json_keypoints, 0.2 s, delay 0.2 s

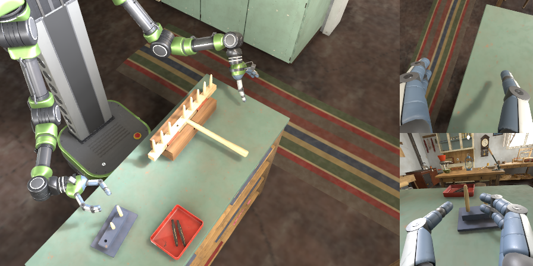R 631 -385 102, 96 26 -9, 26 -96 0, 49, tips 0 -34 145, 12 33 146, -12 33 147. L 685 442 71, 48 23 -85, 32 -94 -8, 126, tips 0 75 145, 12 -74 147, -12 -74 147. Base. Camera 1264 -584 1406, -36 42 -83, 75 66 1
{"right": {"points": [515.5, -416.7, 111.9, 621.7, -351.8, 101.8, 639.9, -418.7, 101.4], "thumb": [0.0, -33.8, 144.9], "index": [11.5, 32.6, 146.4], "middle": [-11.5, 32.7, 146.6]}, "left": {"points": [627.4, 414.4, 172.5, 708.3, 373.3, 65.3, 661.1, 511.2, 76.5], "thumb": [0.0, 75.2, 145.4], "index": [11.5, -74.1, 146.5], "middle": [-11.5, -74.1, 146.5]}, "base": [0.0, 0.0, 0.000]}

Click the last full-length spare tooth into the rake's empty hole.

{"right": {"points": [518.4, -418.9, 90.2, 623.0, -351.1, 82.1, 643.0, -417.7, 82.2], "thumb": [0.0, -33.9, 144.9], "index": [11.5, 33.0, 146.2], "middle": [-11.5, 32.4, 146.5]}, "left": {"points": [627.2, 414.5, 172.6, 708.1, 373.4, 65.4, 660.9, 511.2, 76.5]}, "base": [0.2, 0.0, 0.000]}
